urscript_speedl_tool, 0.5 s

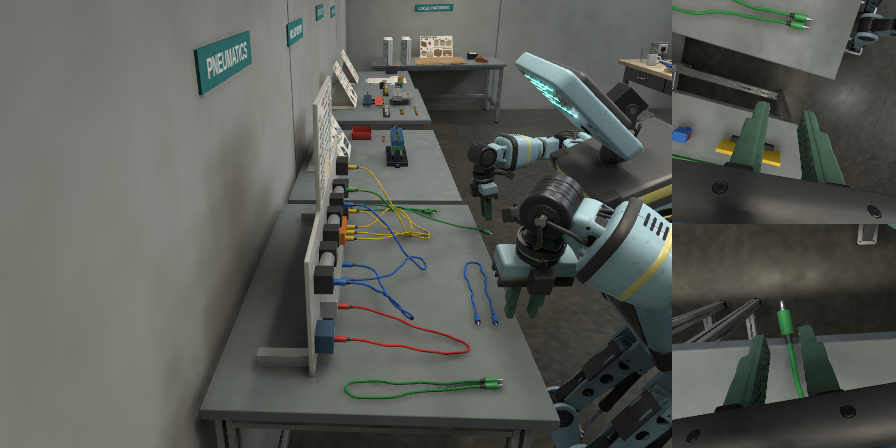R 486 703 1647, 17 99 2, 9 0 -100, 26. L 290 484 742, -1 97 25, 100 1 0, 26. Base. Camera 761, -1 40 91, 100 2 0

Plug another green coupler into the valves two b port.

speedl(in_tool([-0.007, -0.002, 0.025, 0.00, 0.00, 0.01]), a=5) # right
rq_move(194) # right
speedl(in_tool([0.000, 0.000, 0.000, 0.00, 0.00, 0.00]), a=5) # left
rq_move(196) # left
set_base([0.000, 0.000, 0.000])
